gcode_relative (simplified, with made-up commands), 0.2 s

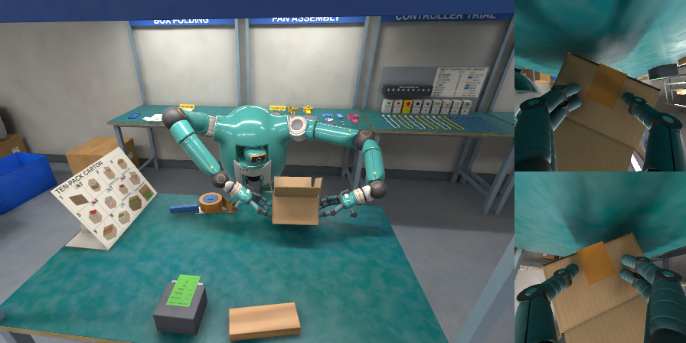R 499 71 109, 7 81 -58, -98 -4 -18, 60, tips 0 -41 145, 12 38 146, -12 36 146. L 505 286 113, -2 -91 -42, 98 -10 18, 60, tips 0 41 146, 12 -37 147, -12 -35 146. Base. Camera 1409 44 765, -89 -1 -46, -1 100 -1

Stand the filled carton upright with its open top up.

T1 G91 G1 X-11.9 Y-6.0 Z-8.6 A0.3 B6.5 C-1.7 S60.2
T1 M100 (middle) 0.0 1.7 0.6
T2 G91 G1 X-7.2 Y-5.9 Z-8.5 A0.5 B7.1 C-1.8 S59.9
T2 M100 (middle) 0.0 -1.3 -0.7
